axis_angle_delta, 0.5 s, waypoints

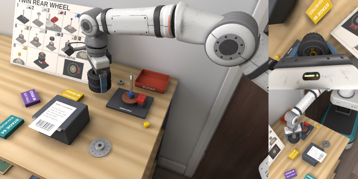R 754 -229 64, 0 0 -100, 59 -81 0, 83. Camera 553 304 492, 10 -77 -63, -99 -17 4

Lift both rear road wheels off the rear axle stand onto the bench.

position: 0.6 -0.1 -3.1; rotation: 0.01 -0.01 -1.00 21.1; gripper: 7.3
